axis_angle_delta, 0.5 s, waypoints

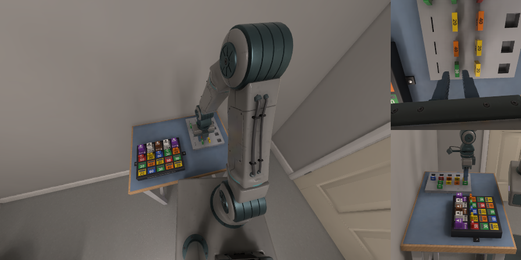R 400 88 66, 0 0 -100, 23 -97 0, 23. Camera -3 147 710, 59 -3 -81, -5 -100 0

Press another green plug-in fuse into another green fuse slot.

position: 0.0 -0.1 -1.4; rotation: -0.06 -0.01 -1.00 2.5
